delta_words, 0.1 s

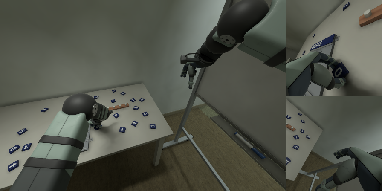R 190 223 387, 0 100 0, 3 0 100, 81, tips 13 -11 103, 20 89 104, 5 90 105, -9 34 55. L -332 631 436, 0 100 0, 91 0 -42, 35, tips 13 -15 105, 20 -62 106, 5 -62 106, -8 -34 56. Base. Camera 643, 0 62 78, 100 0 0

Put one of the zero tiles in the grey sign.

R right 0 tipaway 0t500500500i500500500m500500500r500500500 L down 1 tipaway 0 close 15t500499500i500505500m500502499r500500500
